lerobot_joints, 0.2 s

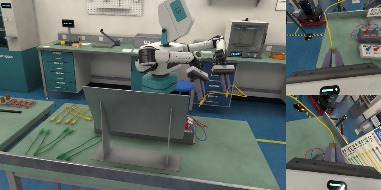R joints 128 50 -115 122 -114 106 77, 490 -366 260, 48 -62 -62, -41 -78 46, 12. L joints 110 26 -102 102 -96 42 31, 539 -69 218, 44 -57 -69, -80 -59 -3, 12. Torso joints 356. Base. Camera 832 -1416 725, -51 77 -39, 83 56 3
{"right_j1.pos": 127.7, "right_j2.pos": 50.5, "right_j3.pos": -115.2, "right_j4.pos": 122.3, "right_j5.pos": -114.3, "right_j6.pos": 105.8, "right_j7.pos": 77.4, "right_grip.pos": 10, "left_j1.pos": 109.9, "left_j2.pos": 25.9, "left_j3.pos": -101.7, "left_j4.pos": 102.3, "left_j5.pos": -96.3, "left_j6.pos": 42.2, "left_j7.pos": 30.8, "left_grip.pos": 10, "t1.pos": 356.1, "forward.pos": 0.0, "left.pos": 0.0, "turn_left.pos": 0.0}

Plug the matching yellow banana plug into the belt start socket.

{"right_j1.pos": 124.0, "right_j2.pos": 50.3, "right_j3.pos": -113.4, "right_j4.pos": 122.2, "right_j5.pos": -115.1, "right_j6.pos": 106.4, "right_j7.pos": 94.2, "right_grip.pos": 0, "left_j1.pos": 109.9, "left_j2.pos": 25.9, "left_j3.pos": -101.6, "left_j4.pos": 102.2, "left_j5.pos": -96.2, "left_j6.pos": 42.2, "left_j7.pos": 30.7, "left_grip.pos": 0, "t1.pos": 356.1, "forward.pos": 0.0, "left.pos": 0.0, "turn_left.pos": 0.0}
